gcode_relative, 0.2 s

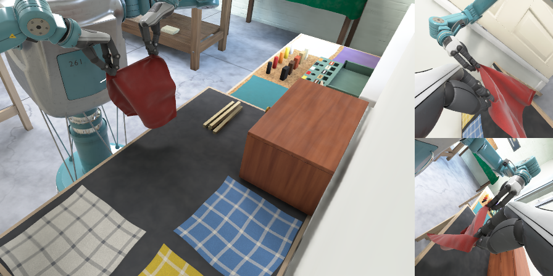R 444 -73 283, 19 21 -96, -17 97 18, 0, tips 13 46 123, 23 51 126, 4 45 125. L 423 93 283, 23 -15 -96, -9 98 -18, 0, tips 13 -49 122, 23 -52 126, 3 -46 125. Base. Camera 1104 -426 687, -48 57 -67, 73 68 6

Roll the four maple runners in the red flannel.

T1 G91 G1 X-6.1 Y-18.3 Z-17.4 A-0.5 B2.0 C-0.2 S0.0
T2 G91 G1 X-6.8 Y-18.2 Z-17.4 A0.2 B2.0 C0.0 S0.0
